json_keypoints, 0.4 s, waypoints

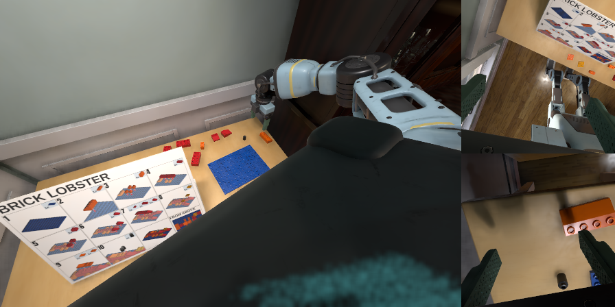R 554 -493 63, 1 0 -100, -99 10 -1, 86. L 371 333 633, 0 0 -100, 0 -100 0, 110. Base. Head -35 54. Camera 150 -42 611, 48 -34 -81, -58 -82 0
{"right": {"points": [552.5, -492.9, 183.5, 606.6, -498.4, 64.0, 501.1, -487.6, 62.9]}, "left": {"points": [371.2, 332.9, 753.0, 371.4, 267.8, 633.1, 371.3, 397.8, 632.9]}, "base": [0.0, 0.0, 0.000], "head": [-0.613, 0.942]}

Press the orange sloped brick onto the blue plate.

{"right": {"points": [523.3, -492.8, 172.4, 577.2, -498.1, 52.9, 471.8, -486.4, 51.8]}, "left": {"points": [370.8, 333.2, 753.9, 370.8, 268.1, 633.9, 370.8, 398.1, 633.8]}, "base": [0.0, -0.4, 0.000], "head": [-0.611, 0.940]}
